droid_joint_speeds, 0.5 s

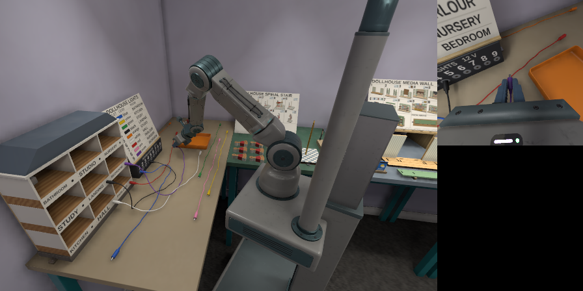R joints -12 47 -30 112 -46 -31 50, 674 -98 858, 69 -1 -72, -1 -100 0, 11. Torso joints 515. Base. Camera -57 652 1426, 45 -75 -49, -86 -52 2

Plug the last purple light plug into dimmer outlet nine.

[0.26, 0.18, 0.16, -0.36, -0.70, -0.28, 0.05, 1.00, 0.000, 0.000, 0.000, 0.000]
